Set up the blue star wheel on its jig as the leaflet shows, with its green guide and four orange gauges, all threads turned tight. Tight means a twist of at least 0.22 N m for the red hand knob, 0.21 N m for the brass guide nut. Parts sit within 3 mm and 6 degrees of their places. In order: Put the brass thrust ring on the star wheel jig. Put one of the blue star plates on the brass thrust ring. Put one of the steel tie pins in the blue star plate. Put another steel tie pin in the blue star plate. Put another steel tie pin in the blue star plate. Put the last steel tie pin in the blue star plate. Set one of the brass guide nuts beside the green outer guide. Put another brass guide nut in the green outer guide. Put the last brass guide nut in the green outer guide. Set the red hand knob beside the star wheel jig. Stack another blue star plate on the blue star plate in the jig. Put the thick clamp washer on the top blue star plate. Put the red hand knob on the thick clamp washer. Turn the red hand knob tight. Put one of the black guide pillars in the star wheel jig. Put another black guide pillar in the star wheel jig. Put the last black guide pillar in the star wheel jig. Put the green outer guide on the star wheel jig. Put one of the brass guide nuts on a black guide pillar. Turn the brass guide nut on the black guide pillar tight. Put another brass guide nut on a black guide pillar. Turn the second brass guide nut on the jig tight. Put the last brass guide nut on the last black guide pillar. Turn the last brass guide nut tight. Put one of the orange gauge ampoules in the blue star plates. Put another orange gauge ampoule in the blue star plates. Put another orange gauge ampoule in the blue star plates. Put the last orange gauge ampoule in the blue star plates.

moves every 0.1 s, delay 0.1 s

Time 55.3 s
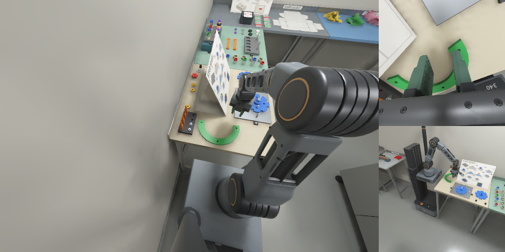C560 R560637344506600499585494448031e551536277 E512560

R446506487499504501500
R444508491500504501500
R444509494501504501500
R444510499501505501500
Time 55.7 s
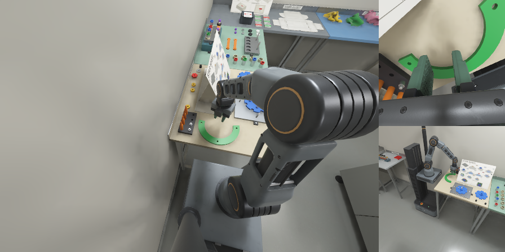C560 R537640339506600498581494442031e545536277 E512560

R444510502502505502500
R448511503501505503500
R454510503501505504500
R466508503500505504500
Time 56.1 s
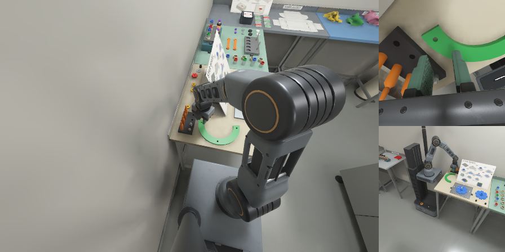C560 R515644339504600500577497436031e537538281 E512560

R478505502499503503500
R490503501
R496501500500500501500
R499500500
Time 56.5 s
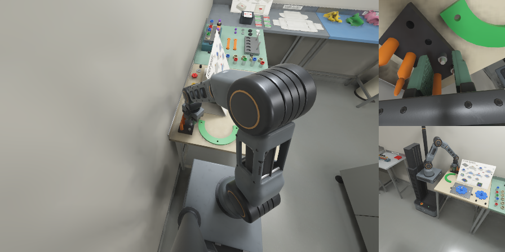C560 R507646340501600499574499433031e535540283 E512560

hold
hold
R500504500
R500508499
R500513499
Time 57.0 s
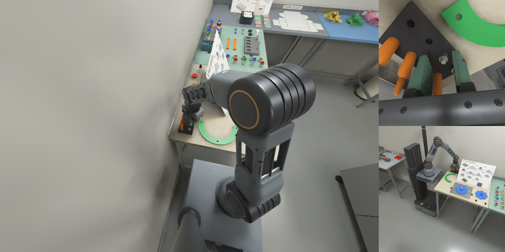C560 R507646340500600500574499433031e535540284 E512560

R500516499
R500514500
R500510500
R500505500
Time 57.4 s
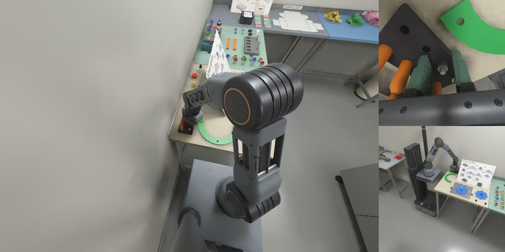C560 R507652339501600499574499433031e533542287 E512560

hold
hold
R500500500500500500469
hold
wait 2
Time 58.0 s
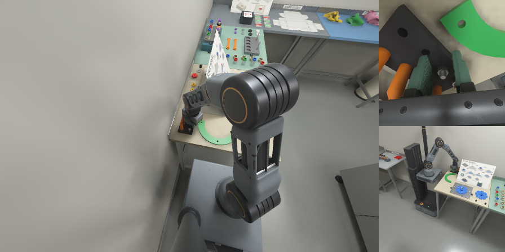C560 R507654340500600500574499433031e533542288 E512560

hold
hold
hold
hold
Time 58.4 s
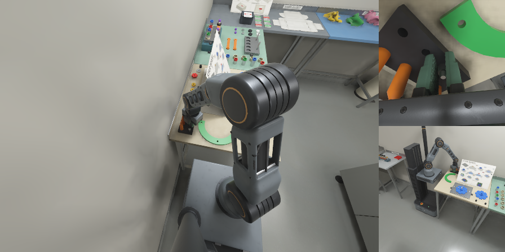C560 R507654340500600499574499433014e533542288 E512560

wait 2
R500493500
R503487500
R515485498499498498500
R530486496497496496500
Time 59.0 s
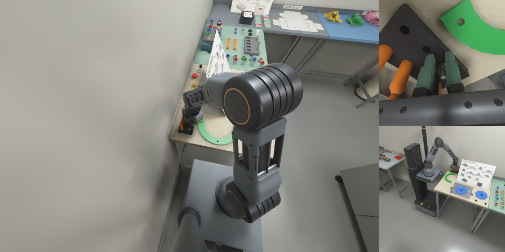C560 R508650340501600500575499433014e535541285 E512560

R544485495496494494500
R551485495496493493500
R554484498497493493500
R555484501498494494500
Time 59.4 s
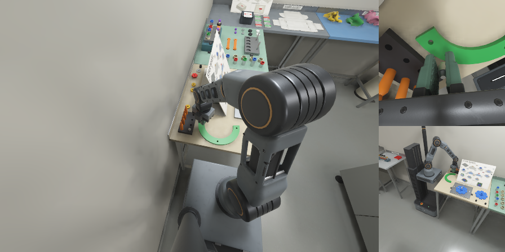C560 R524645338508600495579491439014e540538281 E512560

R553485506500496496500
R553486511501497497500
R551487517502498499500
R548489524503499501500
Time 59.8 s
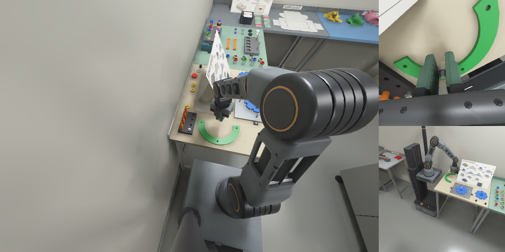C560 R546638340513599495582486445014e547536277 E512560

R544492531504500503500
R541494537504501505500
R538497541504501506500
R536500543505501507500
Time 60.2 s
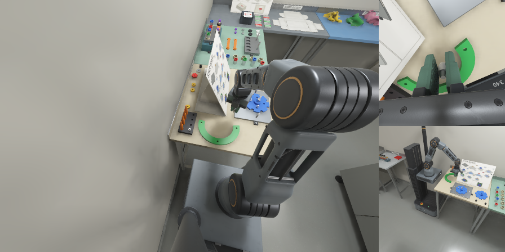C560 R565635352509600500583493445014e554538282 E512560

R534504544504500507500
R534506544503500507500
R535509542502500506500
R537511540501499505500
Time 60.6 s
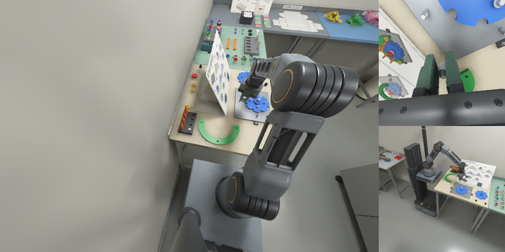C560 R581636372497600504583505444014e565549299 E512560

R540514535
R542517528499499500500
R543518520497500497500
R539518514496500495500
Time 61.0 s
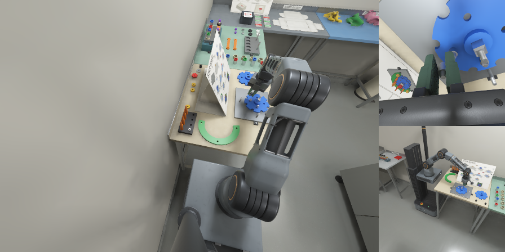C560 R596641385494600504583507445014e572561309 E512560

R529513508498500495500
R519509504499500496500
R508504501
hold
